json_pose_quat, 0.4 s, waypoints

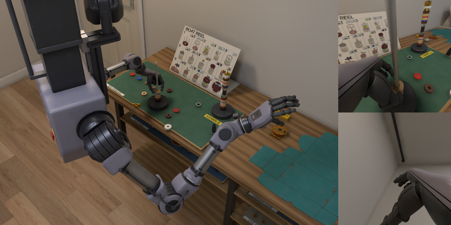R 684 -318 495, 92 -36 -18, 16 -9 98, 96, tips 15 -12 123, 26 105 124, 5 106 125, -16 106 122, -40 102 103. L 523 469 112, -1 -49 -87, -99 -11 8, 20, tips 15 -22 124, 23 -71 125, 5 -44 65, -12 -42 58, -28 -39 52. Base. Camera -125 -1034 1369, 33 68 -66, 90 -44 -1
{"right": {"position": [0.684, -0.318, 0.495], "rotation": [0.524, 0.640, 0.427, 0.366], "gripper": 0.096, "thumb": [0.015, -0.012, 0.123], "index": [0.026, 0.105, 0.124], "middle": [0.005, 0.106, 0.125], "ring": [-0.016, 0.106, 0.122], "little": [-0.040, 0.102, 0.103]}, "left": {"position": [0.523, 0.469, 0.112], "rotation": [0.194, 0.729, -0.636, 0.162], "gripper": 0.020, "thumb": [0.015, -0.022, 0.124], "index": [0.023, -0.071, 0.125], "middle": [0.005, -0.044, 0.065], "ring": [-0.012, -0.042, 0.058], "little": [-0.028, -0.039, 0.052]}, "base": [0.000, 0.000, 0.000]}

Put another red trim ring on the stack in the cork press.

{"left": {"position": [0.523, 0.524, 0.125], "rotation": [0.183, 0.761, -0.602, 0.159], "gripper": 0.029, "thumb": [0.015, -0.017, 0.124], "index": [0.023, -0.077, 0.125], "middle": [0.005, -0.044, 0.074], "ring": [-0.012, -0.040, 0.065], "little": [-0.027, -0.038, 0.059]}}
